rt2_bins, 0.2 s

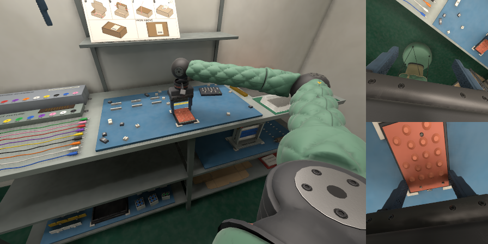R 654 -483 35, 0 0 -100, 36 93 0, 81. L 640 -26 436, 0 0 -100, 0 -100 0, 110. Base. Camera 127 -59 460, 62 -51 -60, -64 -77 0

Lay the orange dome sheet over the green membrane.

0 128 128 128 128 128 128 32 128 128 128 128 128 128 0 128 128 128
